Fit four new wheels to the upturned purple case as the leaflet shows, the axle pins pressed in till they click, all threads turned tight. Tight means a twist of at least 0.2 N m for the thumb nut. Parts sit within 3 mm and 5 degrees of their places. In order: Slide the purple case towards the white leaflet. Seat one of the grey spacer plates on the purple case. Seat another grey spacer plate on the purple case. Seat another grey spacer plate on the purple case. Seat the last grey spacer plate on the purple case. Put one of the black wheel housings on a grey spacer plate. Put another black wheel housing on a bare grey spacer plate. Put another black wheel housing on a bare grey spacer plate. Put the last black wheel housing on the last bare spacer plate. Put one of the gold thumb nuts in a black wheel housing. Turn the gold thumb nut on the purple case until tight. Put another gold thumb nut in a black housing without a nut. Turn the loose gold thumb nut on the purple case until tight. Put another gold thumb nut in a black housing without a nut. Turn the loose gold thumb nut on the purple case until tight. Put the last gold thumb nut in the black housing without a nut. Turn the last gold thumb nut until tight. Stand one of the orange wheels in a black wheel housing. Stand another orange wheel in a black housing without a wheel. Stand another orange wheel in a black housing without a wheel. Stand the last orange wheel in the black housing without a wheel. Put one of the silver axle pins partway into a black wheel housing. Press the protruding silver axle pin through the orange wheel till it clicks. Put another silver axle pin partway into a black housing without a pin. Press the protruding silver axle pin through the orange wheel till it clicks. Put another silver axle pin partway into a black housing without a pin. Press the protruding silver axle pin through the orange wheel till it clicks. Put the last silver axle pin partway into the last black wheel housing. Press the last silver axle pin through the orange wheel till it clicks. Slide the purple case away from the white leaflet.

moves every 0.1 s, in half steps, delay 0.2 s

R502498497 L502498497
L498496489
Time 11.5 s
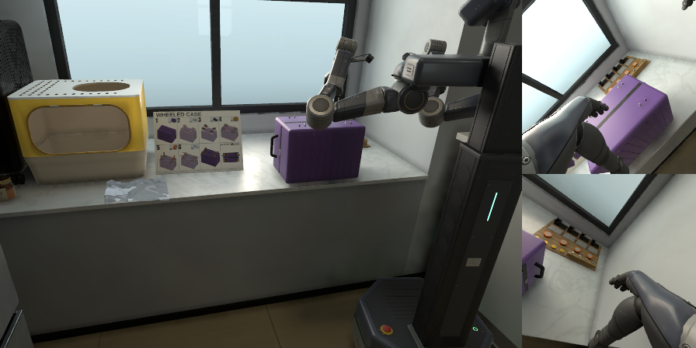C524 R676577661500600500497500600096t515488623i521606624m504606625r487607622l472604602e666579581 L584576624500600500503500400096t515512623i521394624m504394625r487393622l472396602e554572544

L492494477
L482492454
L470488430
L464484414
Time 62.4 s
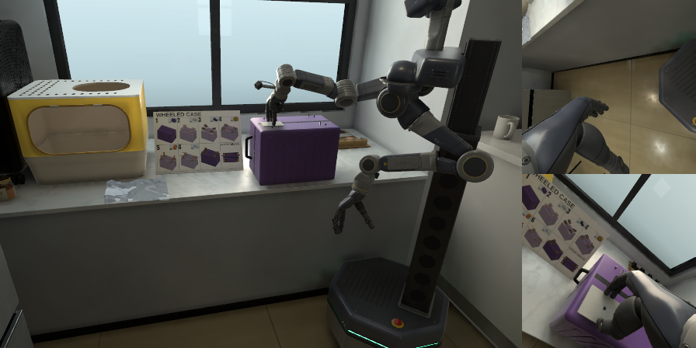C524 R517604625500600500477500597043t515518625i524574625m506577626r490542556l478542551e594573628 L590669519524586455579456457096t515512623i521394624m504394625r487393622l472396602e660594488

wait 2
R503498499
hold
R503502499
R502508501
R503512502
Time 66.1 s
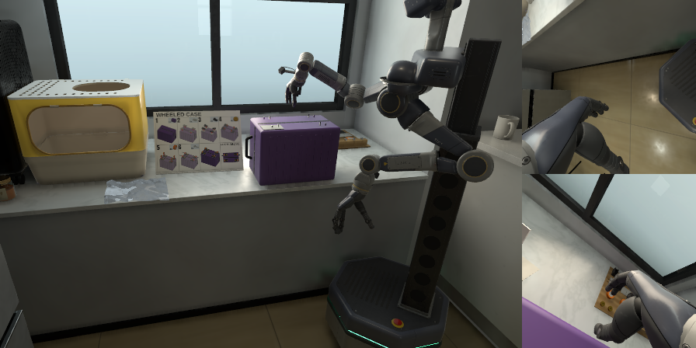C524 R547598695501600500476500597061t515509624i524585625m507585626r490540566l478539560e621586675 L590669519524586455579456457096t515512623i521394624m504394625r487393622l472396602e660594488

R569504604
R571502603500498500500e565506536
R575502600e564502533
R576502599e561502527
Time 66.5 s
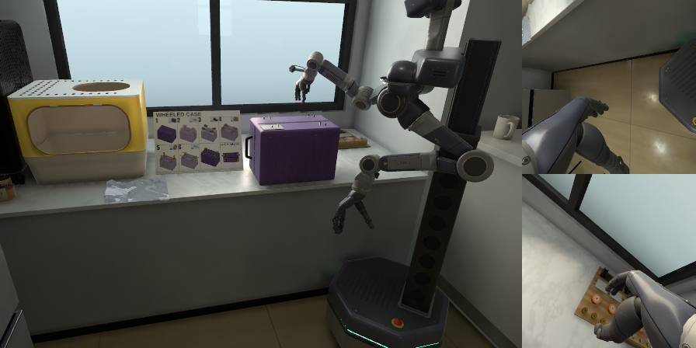C524 R561599718501600500475500597061t515509624i524585625m507585626r490540566l478539560e634588683 L590669519524586455579456457096t515512623i521394624m504394625r487393622l472396602e660594488

R578504595
R580504592
R581502590
R582502588
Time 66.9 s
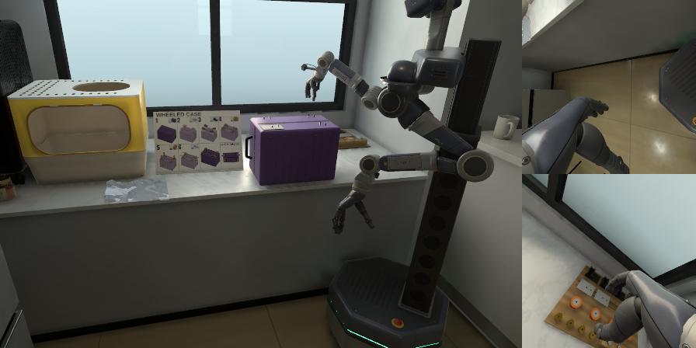C524 R578600740501600500475500597061t515509624i524585625m507585626r490540566l478539560e647589688 L590669519524586455579456457096t515512623i521394624m504394625r487393622l472396602e660594488

R586502586e550492513
R588502583502498501500e550490513
R589502581e544488512
R592502580e540484512
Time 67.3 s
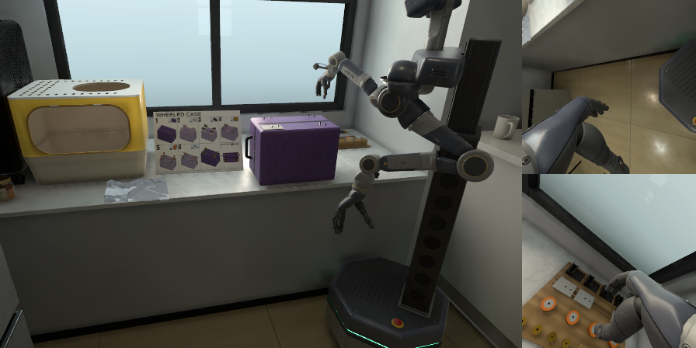C524 R599601761501600500474500597061t515509624i524585625m507585626r490540566l478539560e657588691 L590669519524586455579456457096t515512623i521394624m504394625r487393622l472396602e660594488

R596500578
R597500576
R598502574
R598502570
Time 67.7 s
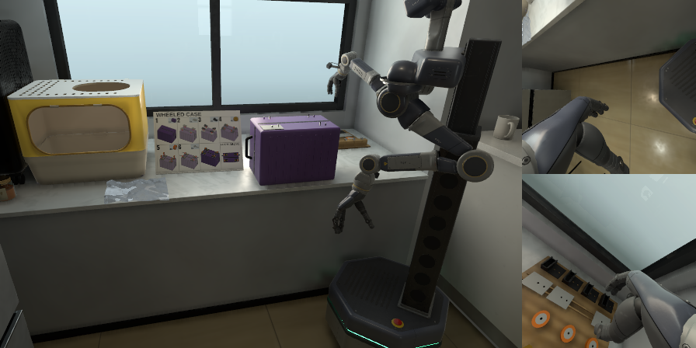C524 R617602777500600500474500597061t515509624i524585625m507585626r490540566l478539560e665583694 L590669519524586455579456457096t515512623i521394624m504394625r487393622l472396602e660594488

R593502562
R584500554
R561498538
R536498521
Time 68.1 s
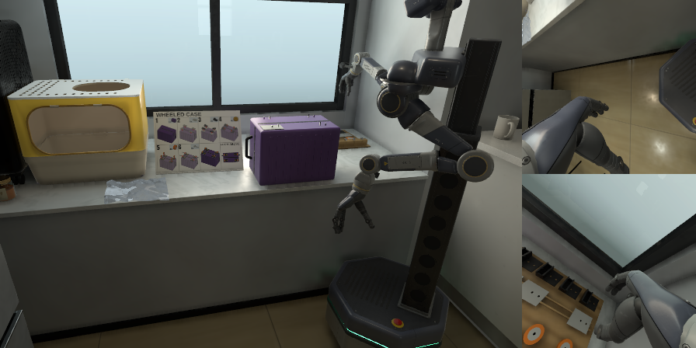C524 R637603791500600500474500597061t515509624i524585625m507585626r490540566l478539560e669574696 L590669519524586455579456457096t515512623i521394624m504394625r487393622l472396602e660594488

R515498509
hold
hold
hold
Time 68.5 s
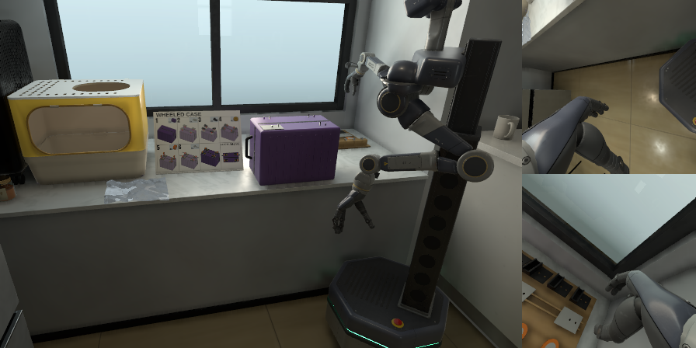C524 R642603795500600500474500597061t515509624i524585625m507585626r490540566l478539560e669571697 L590669519524586455579456457096t515512623i521394624m504394625r487393622l472396602e660594488

hold
R502498497500498500500
R502500497 L499502497
R501506498e502506501 L499510497e499510502
R499516497e502516501 L501520498e500522500
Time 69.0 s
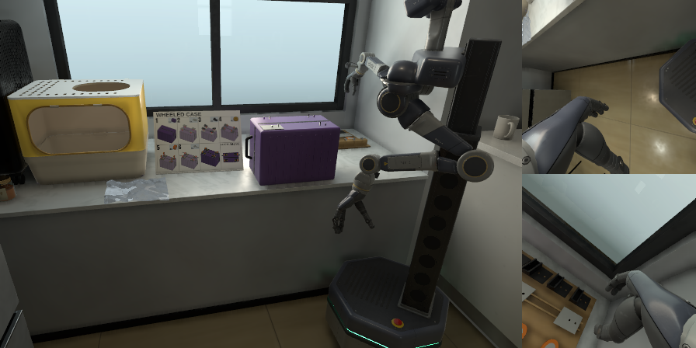C524 R642603795500600500473500596061t515509624i524585625m507585626r490540566l478539560e669571697 L590669519524586455579456457096t515512623i521394624m504394625r487393622l472396602e660595488

R499526497e502530501 L500530500e500532500
R501536498e500538500 L500538500e500538500
R502544497e500544500 L501548498e499542502
R500550496e501548498 L499552497e499544502
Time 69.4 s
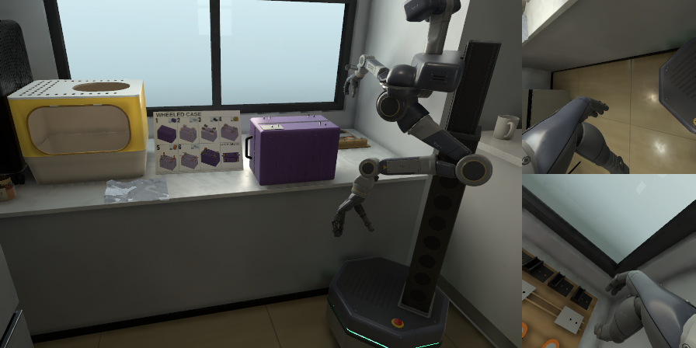C524 R642608795500600500473500596061t515509624i524585625m507585626r490540566l478539560e669577697 L590674519524586455579456457096t515512623i521394624m504394625r487393622l472396602e660601488

R499544497e500544500 L499546497e499542502
R501538498e500540500 L501540498e500540500
R501536498e500540500 L501540498e502540501
R502536497e500540500 L501538498e500540500
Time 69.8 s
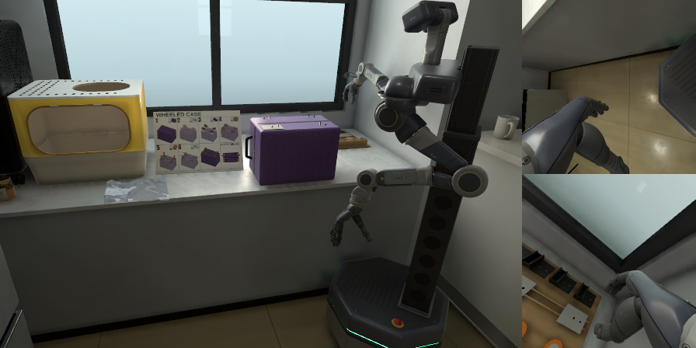C524 R642619795500600500473500596061t515509624i524585625m507585626r490540566l478539560e669586697 L590685519524586455579456457096t515512623i521394624m504394625r487393622l472396602e660610488

R502538497e500540500 L501540498e500540500
R499536497e500540500 L501538498e500540500
R499538497e500540500 L499540497e500542500
R499540497e500542500 L499542497e500542500
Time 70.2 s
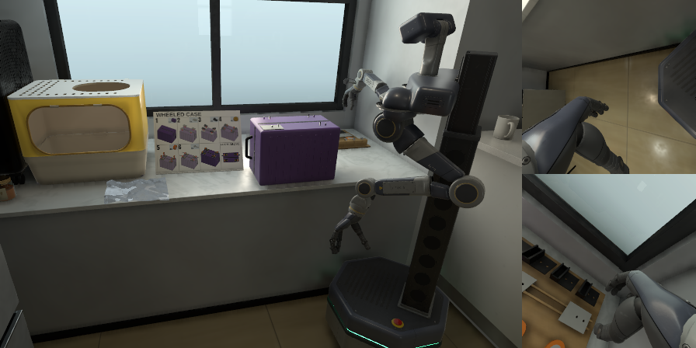C524 R642628795500600500473500596061t515509624i524585625m507585626r490540566l478539560e669595697 L590694519524586455579456457096t515512623i521394624m504394625r487393622l472396602e660619488

R501538498e500540500 L501542498e500542500
R501540498e500544500 L501544498e500544500
R501540498e498544499 L501544498e500544500
R500542496e500544500 L501544498e500544500
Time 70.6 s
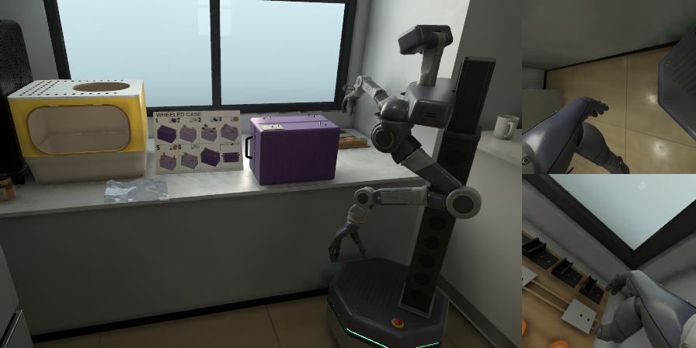C524 R642638795500600500473500596061t515509624i524585625m507585626r490540566l478539560e669605697 L590704519524586455579456457096t515512623i521394624m504394625r487393622l472396602e660628488

R499538497e500542500 L500542500e500542500
R501538498e500542500 L501540498e500542500
R501540498e500542500 L499542497e500542500
R502540497e500542500 L499542497e500542500
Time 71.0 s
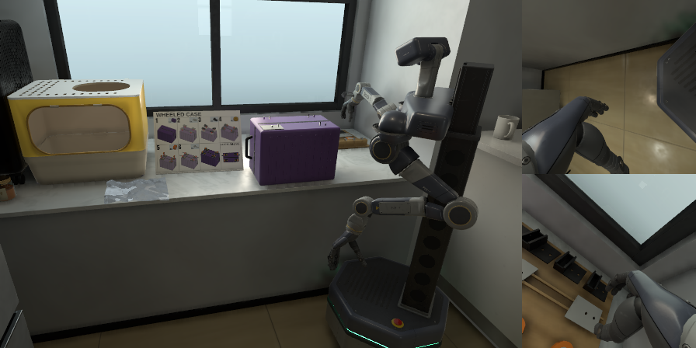C524 R642646795500600500473500596061t515509624i524585625m507585626r490540566l478539560e669614697 L590712519524586455579456457096t515512623i521394624m504394625r487393622l472396602e660638488

R501538498e500542500 L500542500e500542500
R501534498e499538502 L500536500e500540500
R499524497e499532502 L501526498e501536498
R499512497 L501514498e501522498
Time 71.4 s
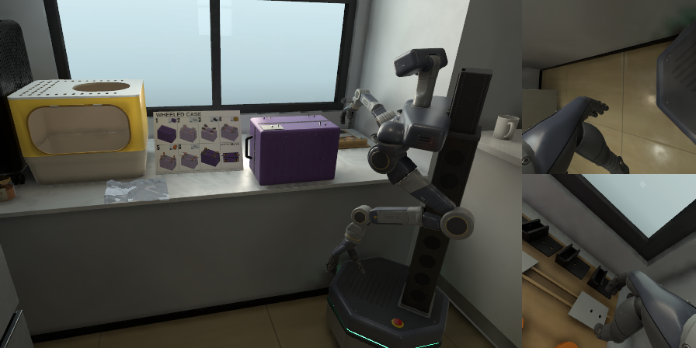C524 R642656795500600500473500596061t515509624i524585625m507585626r490540566l478539560e669623697 L590722519524586455579456457096t515512623i521394624m504394625r487393622l472396602e660647488

hold
R501496498
hold
hold
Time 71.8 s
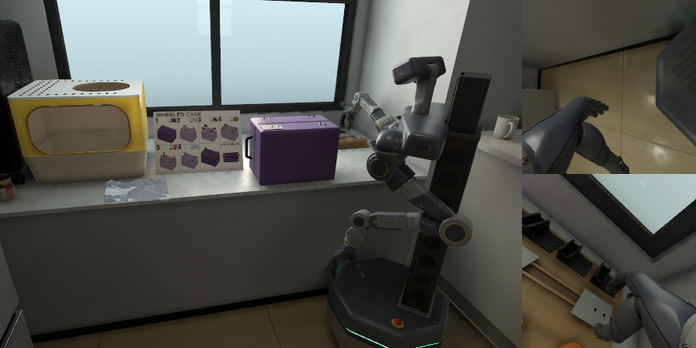C524 R642658795500600500473500596061t515509624i524585625m507585626r490540566l478539560e669625697 L590724519524586455579456457096t515512623i521394624m504394625r487393622l472396602e660650488

R499508497
R499516497
R498526499
R498532499
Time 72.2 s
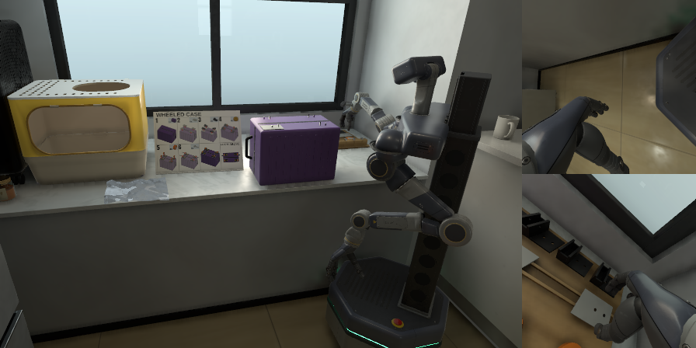C524 R642660795500600500473500596061t515509624i524585625m507585626r490540566l478539560e669626697 L590724519524586455579456457096t515512623i521394624m504394625r487393622l472396602e660650488

R498532499
R500524500
R501518498
R499512497
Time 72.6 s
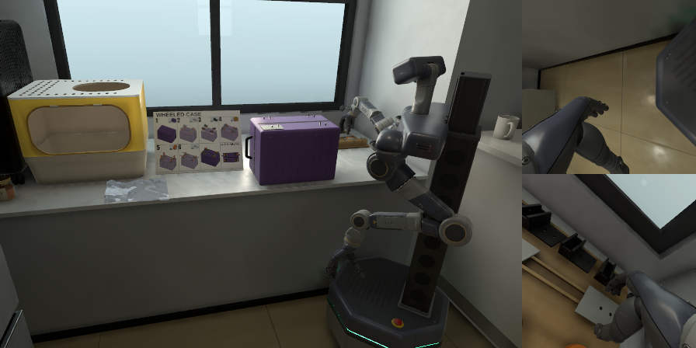C524 R642666795500600500473500596061t515509624i524585625m507585626r490540566l478539560e669629696 L590724519524586455579456457096t515512623i521394624m504394625r487393622l472396602e660650488

R499506497
hold
hold
hold
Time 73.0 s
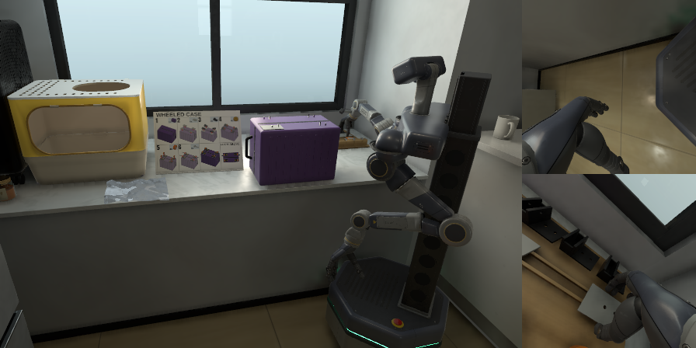C524 R642669795500600500473500596061t515509624i524585625m507585626r490540566l478539560e669631696 L590724519524586455579456457096t515512623i521394624m504394625r487393622l472396602e660650488

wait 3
R499496497
R499496495
hold
R501498498
hold
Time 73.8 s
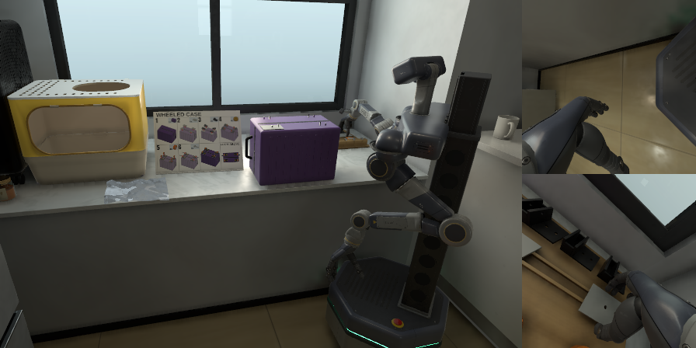C524 R641668795500600500473500596061t515509624i524585625m507585626r490540566l478539560e669631696 L590724519524586455579456457096t515512623i521394624m504394625r487393622l472396602e660650488

Rt500505500i500496500m500496500
R501498498t500506500i500495500m500495500
Ri500495500m500495500
R503498499t500504500i500495500m500495500
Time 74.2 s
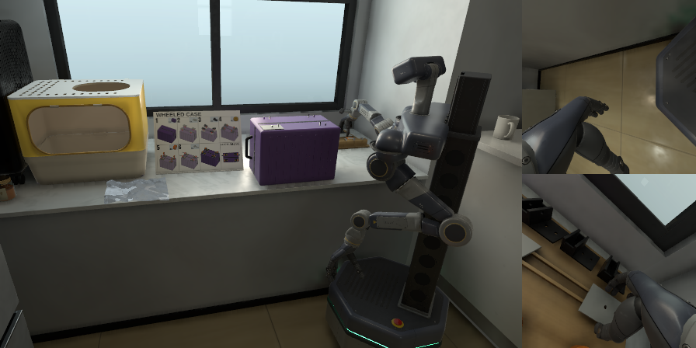C524 R641669795500600500473500596055t515512624i524582625m507582626r490540566l478539560e669631696 L590724519524586455579456457096t515512623i521394624m504394625r487393622l472396602e660650488

Rt500499500i500495500m500495500
Rt500502500i500499500m500499499l501500499
Rt500507500i500499500m500498499r500500498l501500498
Rr500500497l501500497
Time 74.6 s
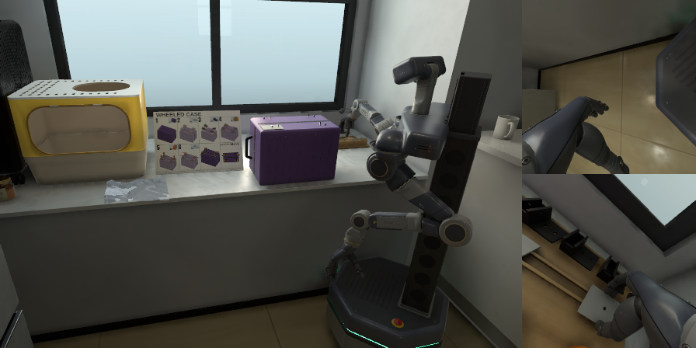C524 R642668795500600500473500596050t515513624i524577625m507578625r490540566l479539560e669630696 L590724519524586455579456457096t515512623i521394624m504394625r487393622l472396602e660650488

Rt500509499i500497499m500496499r500500497
Rt500508499i499495500m500495500r500500497l500500497
Rt501509499i499495500r500500497
Rt501510499i500496500m500494499r500500497l500500498
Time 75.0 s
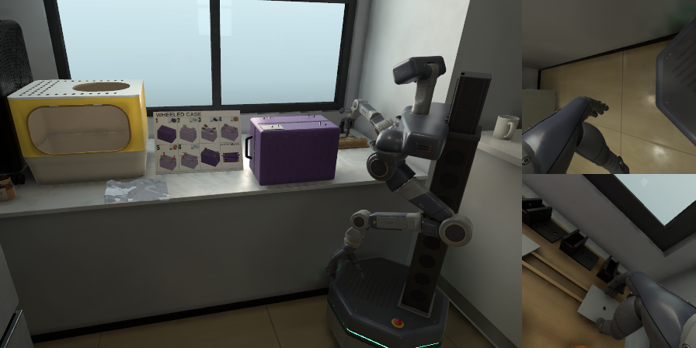C524 R642668795500600500473500596044t515518624i523575625m507577625r490540562l479539556e669630696 L590724519524586455579456457096t515512623i521394624m504394625r487393622l472396602e660650488

Rr500501497l501501498
Rl501501498
Rr500501498l500501498
R499500497
R499498497
Rr500501498l500501498
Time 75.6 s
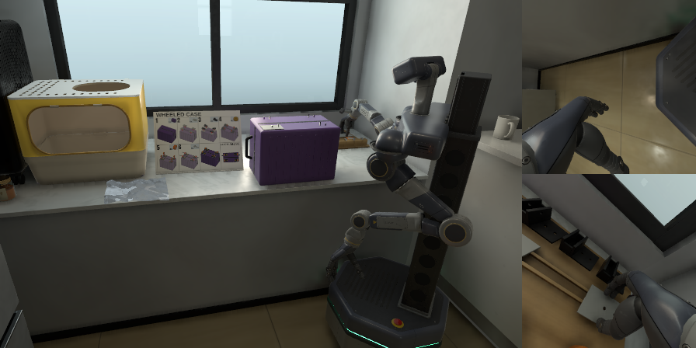C524 R642668795500600500473500596043t515518625i524574625m507577625r490541558l478541553e669630696 L590724519524586455579456457096t515512623i521394624m504394625r487393622l472396602e660650488

R501496498
hold
R501494498r499502499
R499490497
R499484497
R501474498
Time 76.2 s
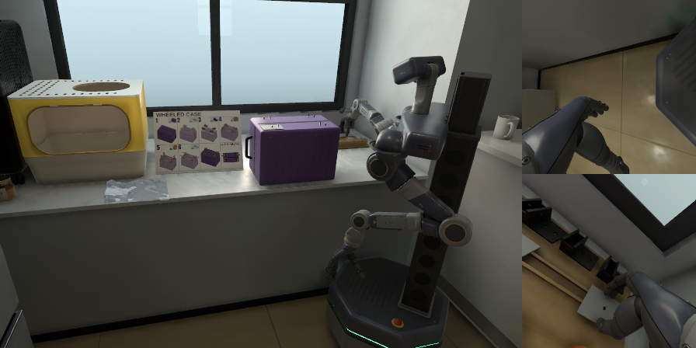C524 R642668795500600500473500596043t515518625i524574625m507577625r490543556l478542551e669630696 L590724519524586455579456457096t515512623i521394624m504394625r487393622l472396602e660650488

R501466498
R501466498
R499472497
R499482497
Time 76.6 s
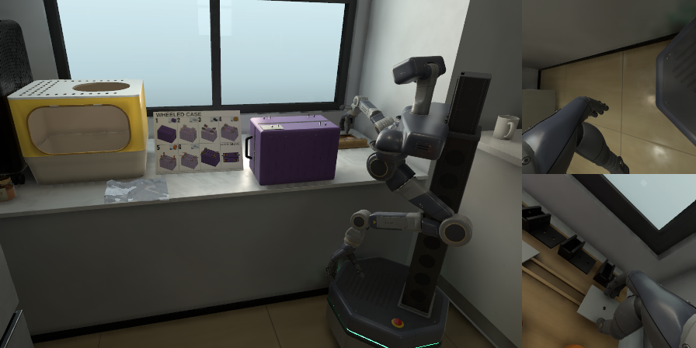C524 R642662795500600500473500596043t515518625i524574625m507577625r490543556l478542551e669627697 L590724519524586455579456457096t515512623i521394624m504394625r487393622l472396602e660650488

hold
hold
hold
R501494498 L499498497
R501484498e503486499 L499486497e500486500
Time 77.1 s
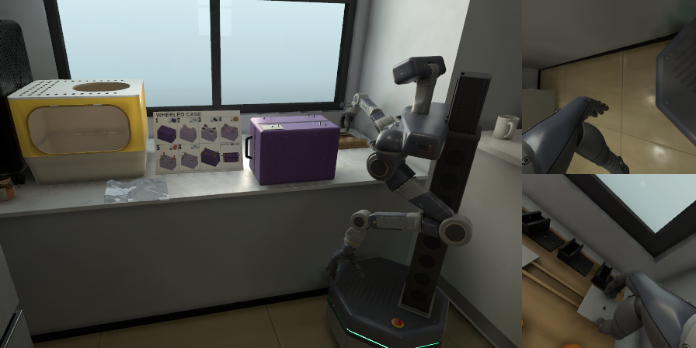C524 R642660795500600500473500596043t515518625i524574625m507577625r490543556l478542551e668626697 L590724519524586455579456457096t515512623i521394624m504394625r487393622l472396602e660650488

R499468497e503470499 L501472498e500470500
R501454498e500460500 L501458498e500460500
R502448497e500456500 L501452498e502458501
R501448498e500456500 L500452500e500458500
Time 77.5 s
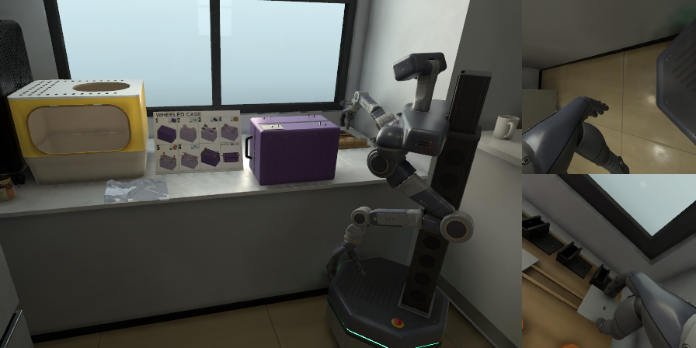C524 R642654795500600500473500596043t515518625i524574625m507577625r490543556l478542551e669620697 L590718519524586455579456457096t515512623i521394624m504394625r487393622l472396602e660644488

R501454498e500458500 L501458498e500460500
R499460497e500462500 L501462498e500462500
R499462497e500464500 L501464498e500462500
R501462498e500464500 L500464500e499464502
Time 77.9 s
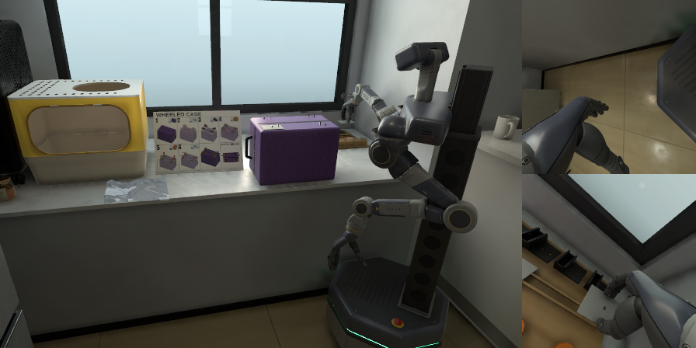C524 R642644795500600500473500596043t515518625i524574625m507577625r490543556l478542551e669611697 L590708519524586455579456457096t515512623i521394624m504394625r487393622l472396602e660635488

R502462497e500464500 L499464497e499464502
R502460497e500464500 L499464497e499462502
R501462498e500462500 L501466498e500460500
R499470497e501466498 L501472498e497464501
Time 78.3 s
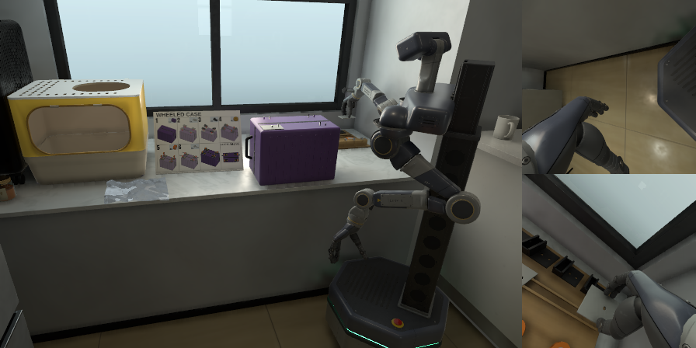C524 R642636795500600500473500596043t515518625i524574625m507577625r490543556l478542551e669603697 L590700519524586455579456457096t515512623i521394624m504394625r487393622l472396602e660627488

R499484497e501482498 L501486498e499478502
hold
hold
hold
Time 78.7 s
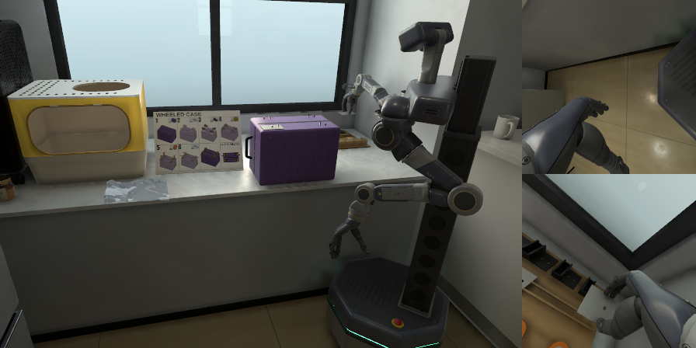C524 R642633795500600500473500596043t515518625i524574625m507577625r490543556l478542551e669599697 L590697519524586455578456457096t515512623i521394624m504394625r487393622l472396602e660622488

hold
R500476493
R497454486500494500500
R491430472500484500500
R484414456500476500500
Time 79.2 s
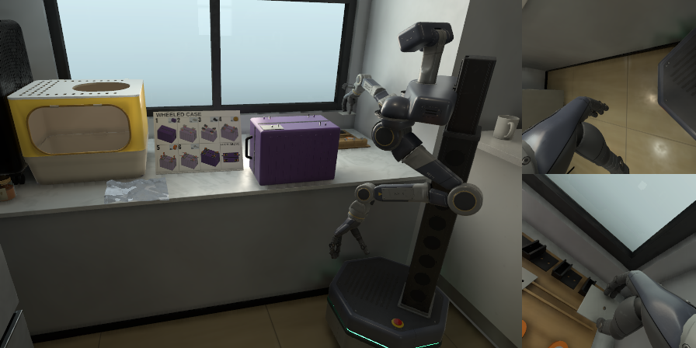C524 R641628794500600500472500596043t515518625i524574625m507577625r490543556l478542551e669598697 L590696519524586455579456457096t515512623i521394624m504394625r487393622l472396602e660622488

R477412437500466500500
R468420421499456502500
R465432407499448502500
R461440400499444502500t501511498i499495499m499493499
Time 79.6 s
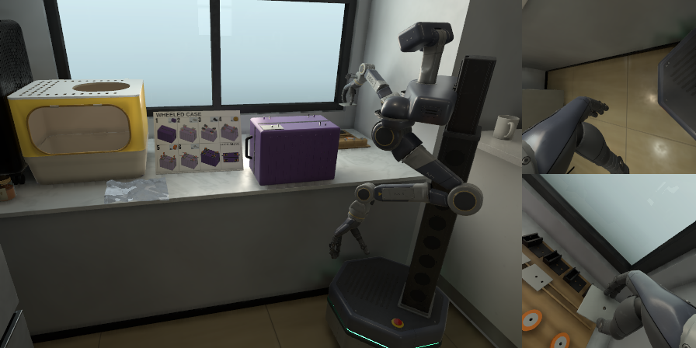C524 R637613784500600501453499588043t515518625i524574625m507577625r490543556l478542551e673598697 L590696519524586455579456457096t515512623i521394624m504394625r487393622l472396602e660622488

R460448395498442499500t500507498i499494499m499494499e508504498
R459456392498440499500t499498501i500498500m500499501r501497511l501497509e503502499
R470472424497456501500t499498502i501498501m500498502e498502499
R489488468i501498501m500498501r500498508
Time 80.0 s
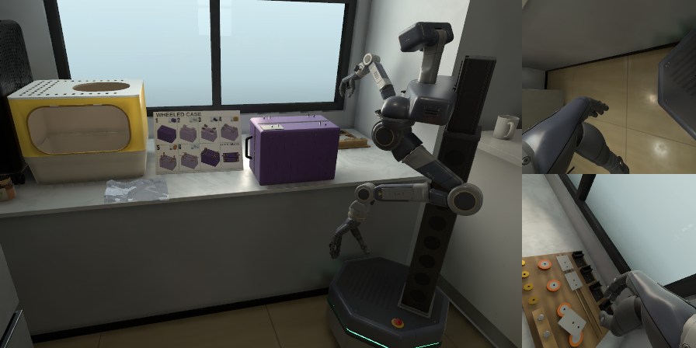C524 R628599760500600502418499557023t516530623i523568624m506568624r490542558l478540553e675600696 L590696519524586455579456457096t515512623i521394624m504394625r487393622l472396602e660622488

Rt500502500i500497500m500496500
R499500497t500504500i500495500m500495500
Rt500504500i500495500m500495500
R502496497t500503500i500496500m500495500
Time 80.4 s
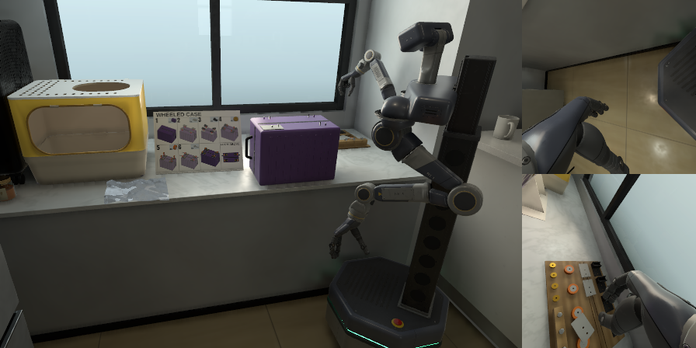C524 R626598756499600501414499551022t515529624i524566625m506566625r490540566l479539560e675600696 L590696519524586455579456457096t515512623i521394624m504394625r487393622l472396602e660622488

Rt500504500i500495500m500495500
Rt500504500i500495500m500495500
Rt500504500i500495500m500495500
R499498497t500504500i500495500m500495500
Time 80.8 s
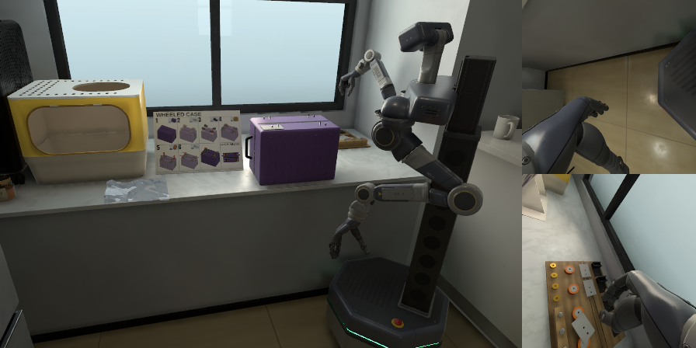C524 R626598756499600500414499551011t515533624i524560625m506559625r490540566l479539560e675600696 L590696519524586455579456457096t515512623i521394624m504394625r487393622l472396602e660622488

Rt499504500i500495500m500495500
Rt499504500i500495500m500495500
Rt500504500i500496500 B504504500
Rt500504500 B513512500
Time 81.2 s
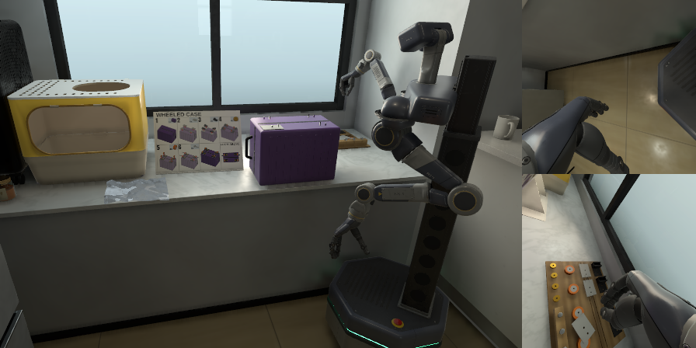C524 R626598756499600500414499551000t515539624i524553626m506552626r490540566l479539560e675600696 L590696519524586455579456457096t515512623i521394624m504394625r487393622l472396602e660622488

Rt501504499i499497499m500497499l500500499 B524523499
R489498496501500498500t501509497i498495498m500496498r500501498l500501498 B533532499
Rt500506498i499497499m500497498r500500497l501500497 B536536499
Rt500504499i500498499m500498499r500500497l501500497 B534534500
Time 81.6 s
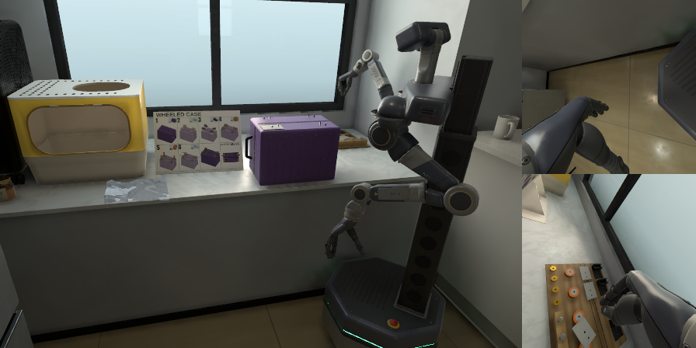C524 R618598754499600500414499551000t515541624i524550625m506550626r490540566l479539559e662600693 L581696517523586455579456457096t515512623i521394624m504394625r487393622l472396602e648622485

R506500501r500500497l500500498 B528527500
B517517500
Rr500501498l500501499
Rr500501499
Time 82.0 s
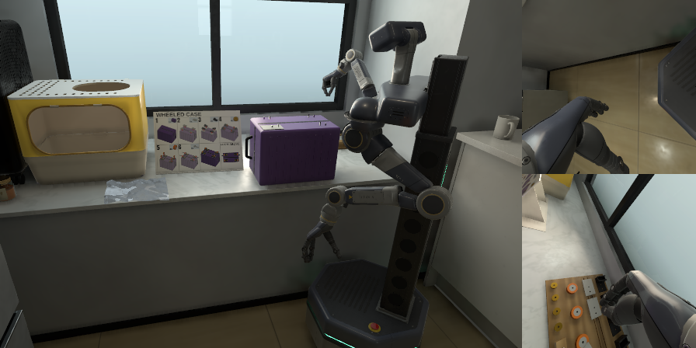C524 R597598749500600501414500551000t515541624i524550625m506550625r490540562l479539556e646600689 L561697513524586455578455457096t515512623i521394624m504394625r487393622l472396602e631622481

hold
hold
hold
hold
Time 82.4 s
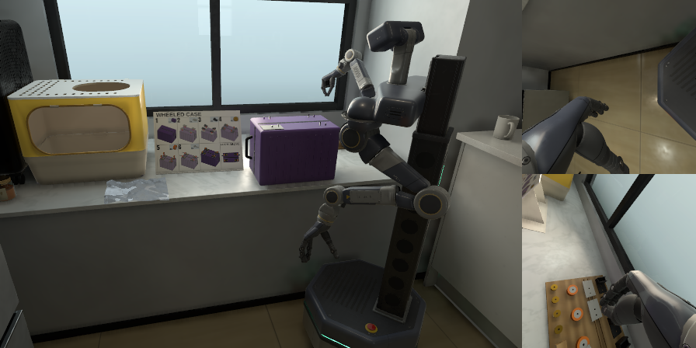C524 R599598750499600500414499551000t515542624i524550625m506550625r490541561l479540555e646600689 L562696513524586455579456457096t515512623i521394624m504394625r487393622l472396602e631622481

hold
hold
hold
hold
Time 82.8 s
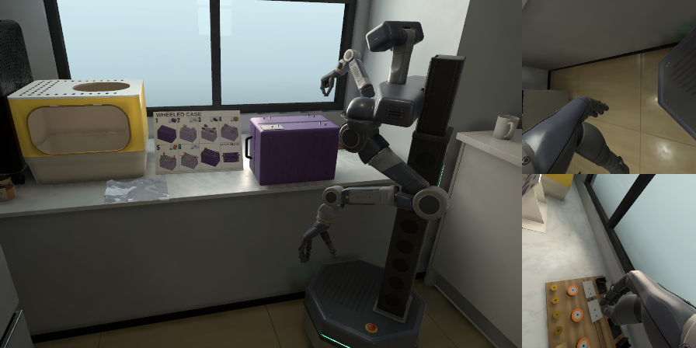C524 R598598749499600500414499551000t515542624i524550625m506550625r490541561l479540555e646600689 L561696512524586455578456457096t515512623i521394624m504394625r487393622l472396602e631622481

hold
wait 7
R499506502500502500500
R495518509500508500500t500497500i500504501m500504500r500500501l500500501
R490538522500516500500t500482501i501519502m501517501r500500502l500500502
